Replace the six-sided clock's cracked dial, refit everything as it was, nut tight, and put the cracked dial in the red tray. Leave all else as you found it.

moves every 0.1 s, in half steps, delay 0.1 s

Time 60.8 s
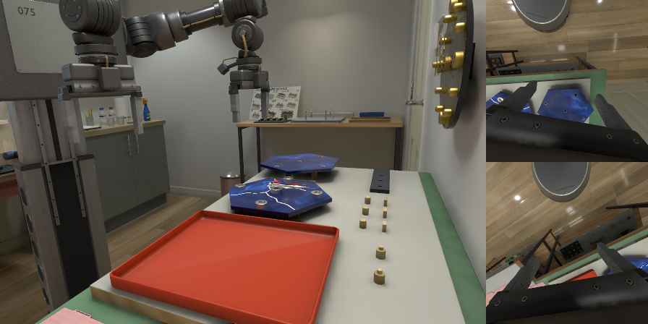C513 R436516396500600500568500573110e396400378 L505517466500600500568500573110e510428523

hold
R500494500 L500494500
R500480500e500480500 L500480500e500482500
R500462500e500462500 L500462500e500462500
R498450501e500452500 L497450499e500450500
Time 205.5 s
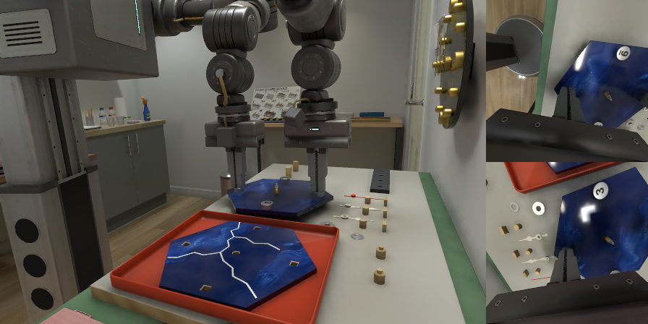C513 R532545388501600499410501543003e502448345 L495545401501600499590499457002e512450453

R497508492500512500500 L503506509500512500500
R494508489500516500500 L504506511500514500500
R494508489500514500500 L504506511501514502500
L505506507
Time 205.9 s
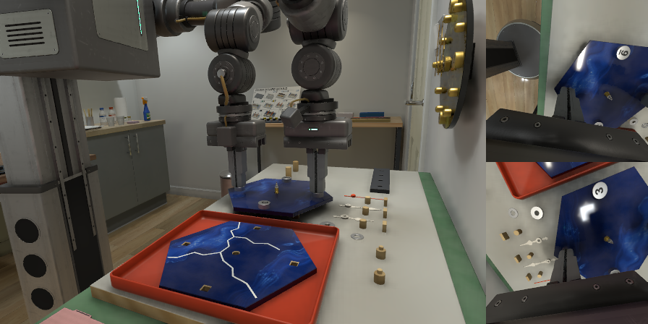C513 R532545387500600500413500550003e501448343 L495545402500600499587500450002e513449454

R501508496500504500500 L504506505502504499500
hold
hold
R499502498 L503502501500500500500
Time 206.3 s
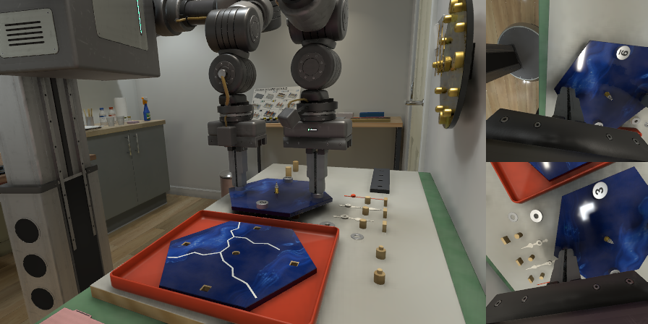C513 R531545386500600500415500552003e501449342 L496545403500600500585500448002e513449454

R501494496500500500505e501490497 L503494501
R503484490e499480492 L503482503
R504474482500498500509 L506468506500500500511
R511480452500494500500 L524464526500498500500e516462528
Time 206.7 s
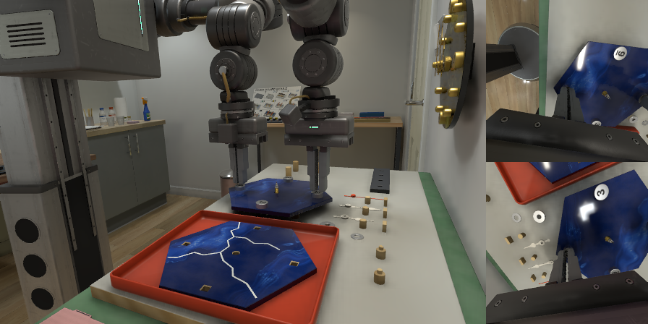C513 R532543385500600500415500552012e501447341 L496542403500600500585500448002e514448455

R521492421500492500510 L545468544500496500523e525464546
R530502398500490500500 L566474562500496500500
R533508393500488500505 L576482571501494502514
R528520410500490500500 L580484576501494502500
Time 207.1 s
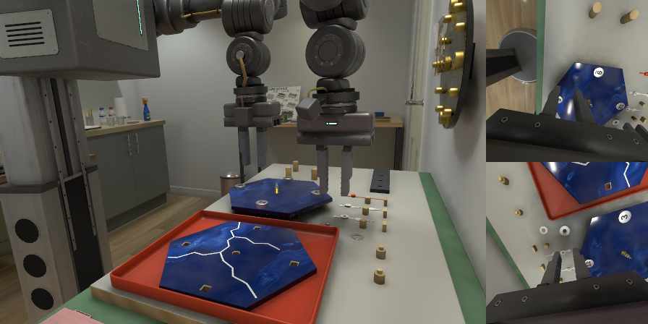C513 R536541369500600500412500547028e498444333 L506536412500600500586500449034e518441463

R519536434500494500500 L578486577500494500514
R509542465500496500500 L578484577500494500500
R503538484 L578484577500494500511
R501524496 L574486572500494500500
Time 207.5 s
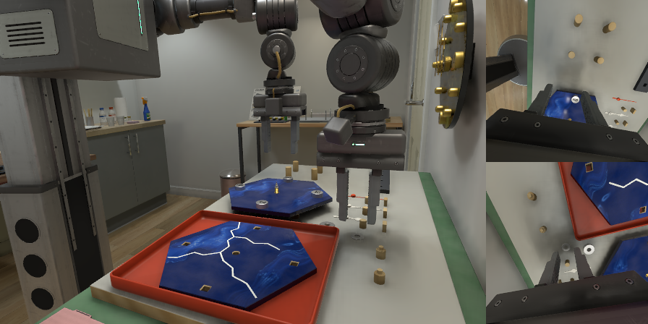C513 R539548357500600500410500543028e495447328 L522533427500600500588500453061e523438480

L567488565500494500505
L551490548
L532492531
L514496516501498497500
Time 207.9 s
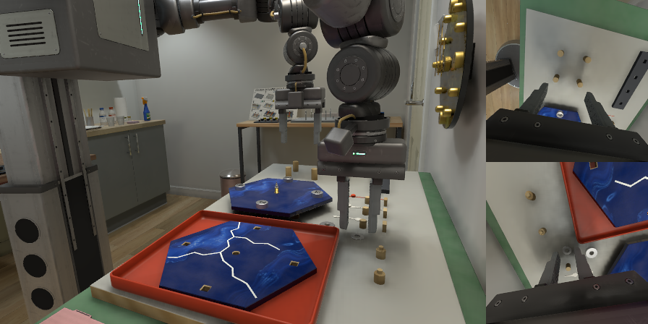C513 R539550357500600500410500543028e495449328 L534530439499600499590500456070e525435493

R500500500 L506500504e500492500
hold
hold
hold
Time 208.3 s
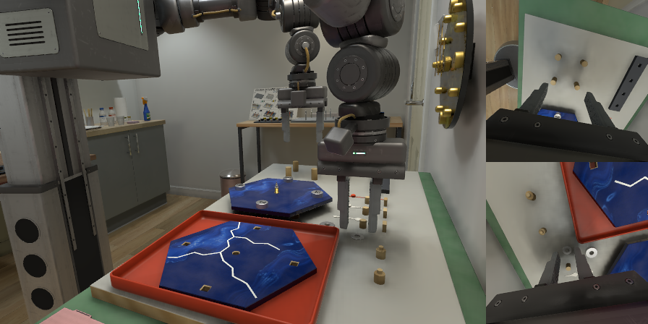C513 R539550357500600500410500543028e495449329 L536530440500600500590500457070e525434494

R500508500
R499514498
R499518498
R500516500
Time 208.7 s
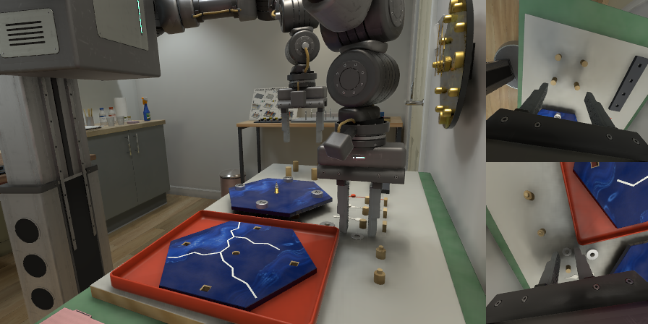C513 R539551357500600500410500543028e495450329 L536530440500600500590500457070e525434494

hold
R501504502500500500472
hold
hold
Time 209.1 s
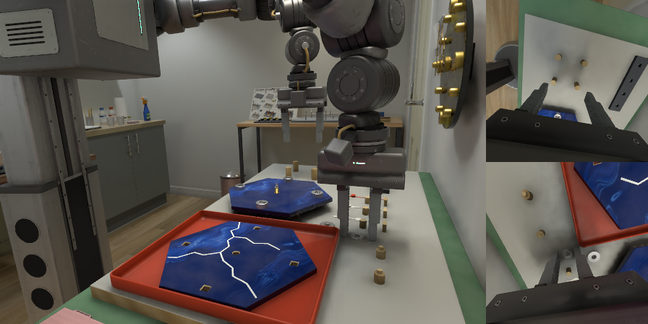C513 R539553357500600500410500543025e495451329 L535530440501600500590500457070e525434494

R500502500
R500500500
R500486500
R498468501500498500500
